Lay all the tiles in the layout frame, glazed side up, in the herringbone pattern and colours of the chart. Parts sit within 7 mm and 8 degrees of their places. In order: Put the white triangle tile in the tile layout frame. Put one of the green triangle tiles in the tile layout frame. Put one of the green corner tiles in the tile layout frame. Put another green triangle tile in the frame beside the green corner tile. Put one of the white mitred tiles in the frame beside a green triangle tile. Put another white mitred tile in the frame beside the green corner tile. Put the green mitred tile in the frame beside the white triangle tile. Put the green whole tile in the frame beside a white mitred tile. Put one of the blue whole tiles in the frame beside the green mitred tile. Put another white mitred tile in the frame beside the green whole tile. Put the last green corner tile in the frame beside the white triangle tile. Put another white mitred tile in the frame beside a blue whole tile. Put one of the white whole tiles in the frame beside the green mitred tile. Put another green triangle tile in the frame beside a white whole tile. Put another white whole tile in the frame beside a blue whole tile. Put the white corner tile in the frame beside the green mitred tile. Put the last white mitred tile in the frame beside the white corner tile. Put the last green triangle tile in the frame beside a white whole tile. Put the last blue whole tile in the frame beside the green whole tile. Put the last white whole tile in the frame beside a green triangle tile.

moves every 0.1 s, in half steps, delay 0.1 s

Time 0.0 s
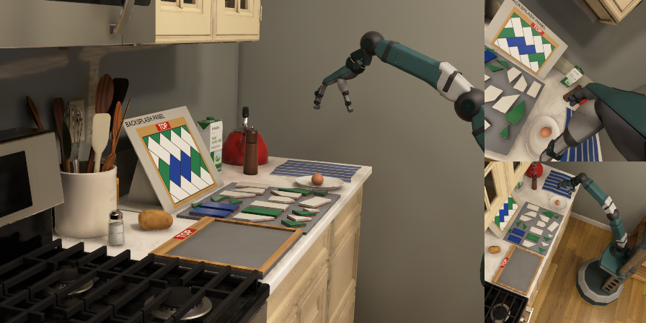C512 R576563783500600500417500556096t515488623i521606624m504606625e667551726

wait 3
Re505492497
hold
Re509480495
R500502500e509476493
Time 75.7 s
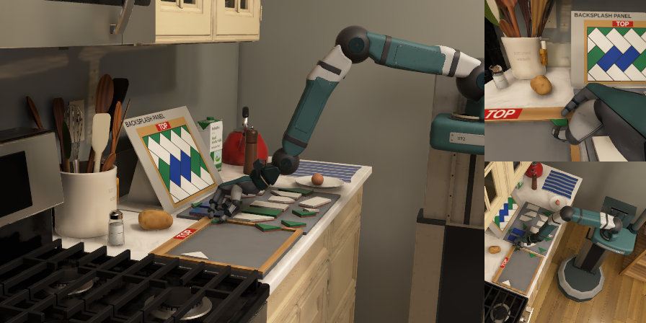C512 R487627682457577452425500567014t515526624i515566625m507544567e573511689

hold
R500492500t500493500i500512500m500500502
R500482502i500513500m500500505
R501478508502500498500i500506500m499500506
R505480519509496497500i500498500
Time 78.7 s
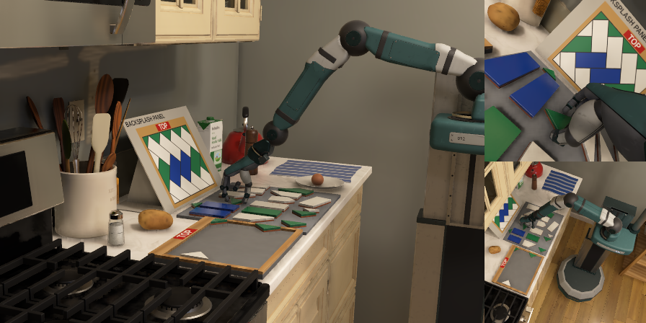C512 R499629738501600501405500531025t515519624i515575625m506544574e578507714

hold
hold
Rt500505500i500495500
hold
Rt500505500
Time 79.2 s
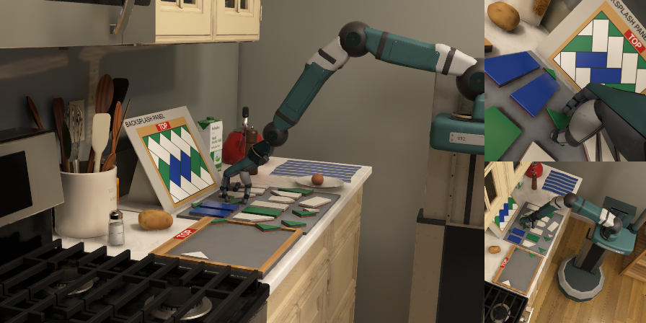C512 R499630738500600501405500531023t515521625i515573625m506544574e578507714

Rt500505500i500495500
Rt500505500i500495500
Rt500502500i500495500
Rt500503499i501496499
Rt500507498i501492498m500500498
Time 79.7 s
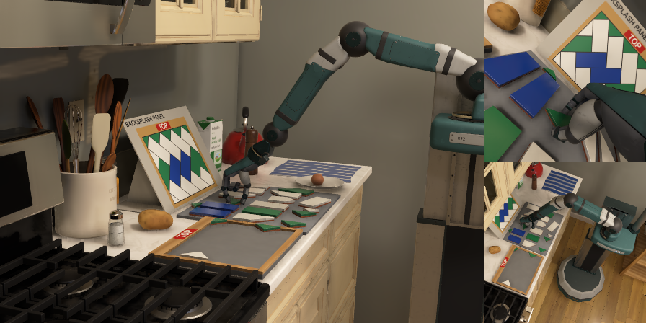C512 R499629738500600501405500531017t515524625i515570626m506544574e578507714

Rt501511497i502489497m500500497
Ri501490498m500500497
R500496500i501490498m500500497
R500488500m500500497
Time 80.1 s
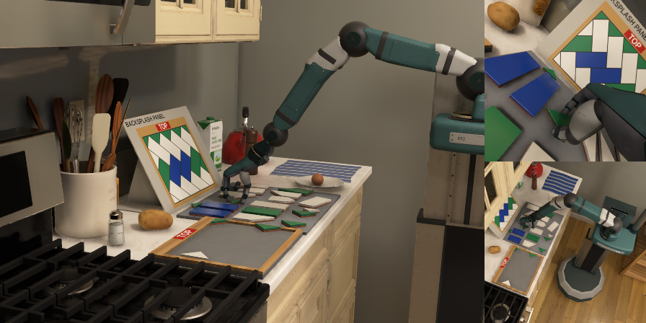C512 R499630738500600501405500531015t516526624i516569625m506544571e578507714

R500476500t500508498i501491498m500500497
R500468500t500505499i500494499m500500497
R500472500t500504499i500496499m500500497
R500486500
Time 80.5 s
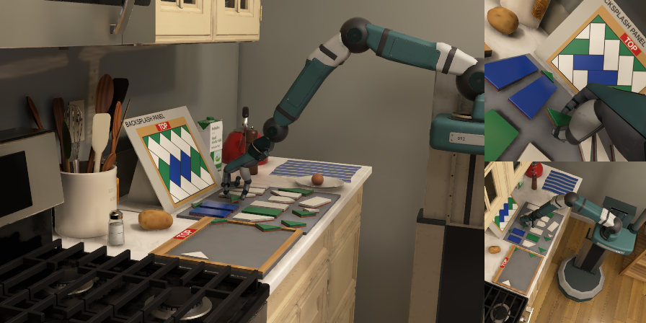C512 R499625738500600501405500531016t515526624i515569625m506544568e579504713

Ri501495499
Rm500500501
hold
R505494491
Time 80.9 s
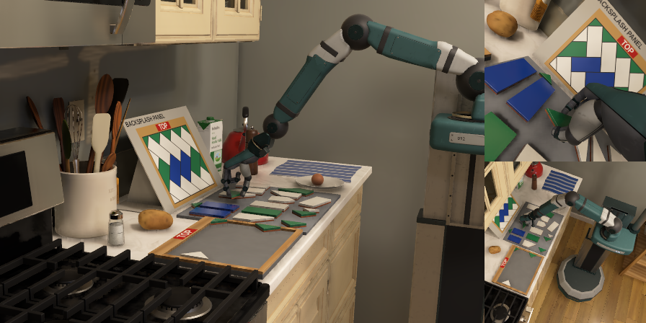C512 R499624738500600501405500531016t515525624i515569625m506544566e580503713

R512484477500498500500
R526482451500496500500
R541490419498492502500
R546500412498492502500
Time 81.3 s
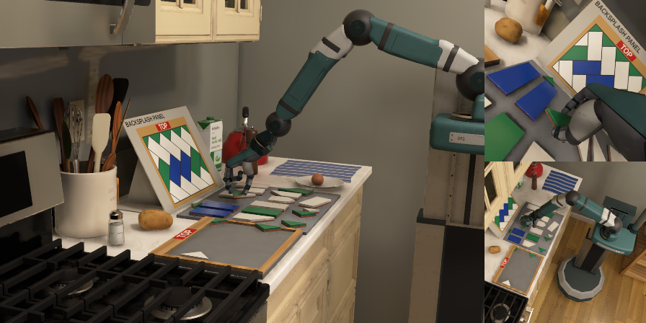C512 R501621733500600501404500530016t515525624i515569625m506544567e581498711

R535506428498492500500t500505499i500494499
R521506455t501507499i501493499m500501499
R509504479498498500500t500504500i500495499
hold
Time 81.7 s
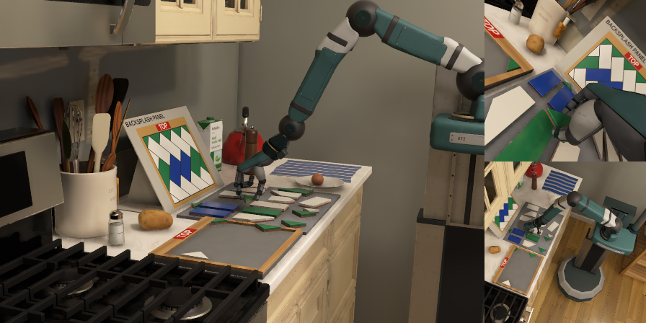C512 R509622718499600499403499524016t515525624i515569625m506544566e581493705

Rm500500501
Rt501505499
hold
hold
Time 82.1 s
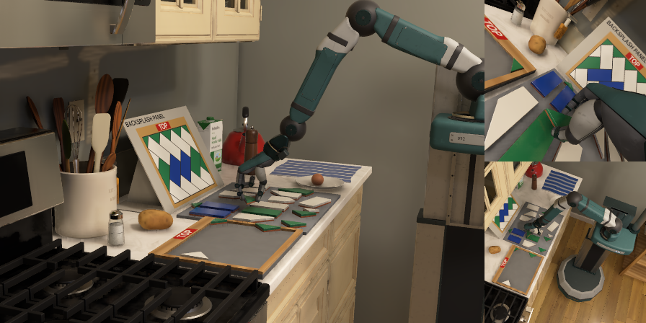C512 R509622717499600499403500524017t515525625i515569625m506544566e581493704

B505500500
B513500500
B523500499
B531500499
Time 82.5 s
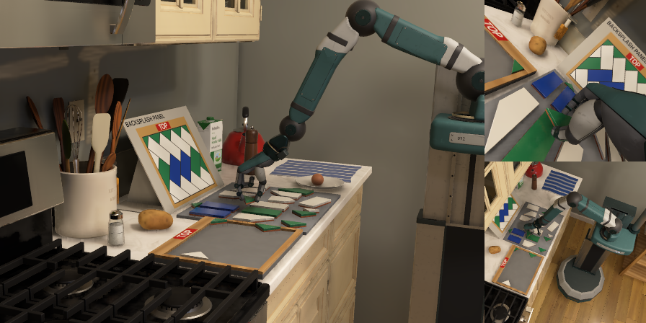C512 R508622716499600499403500525017t516525625i515569625m506544567e580493702

B540500499
B547500498
B555500498
B560500497
